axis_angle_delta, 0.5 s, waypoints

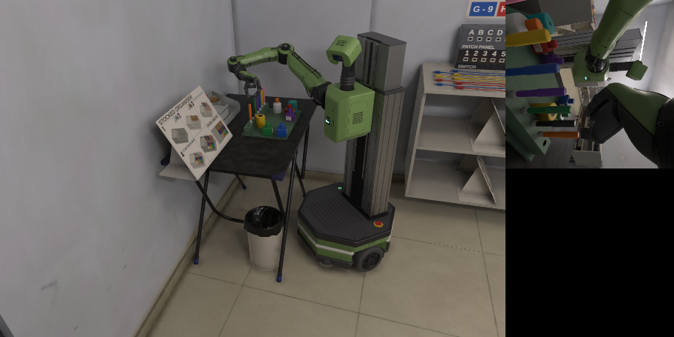R 383 -348 876, 35 69 -63, -79 58 20, 22, tips 15 28 125, 24 65 126, 7 66 125, -10 40 66. Base. Camera 1054 1443 1628, -29 -80 -53, -93 37 -6

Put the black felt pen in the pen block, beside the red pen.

position: 0.2 -0.1 -2.4; rotation: 0.00 0.02 1.00 2.3; gripper: 2.9; thumb: 0.0 -0.3 0.0; index: 0.0 0.4 0.0; middle: 0.0 0.3 0.0; ring: 0.0 0.0 0.0
base: 0.0 0.0 0.0
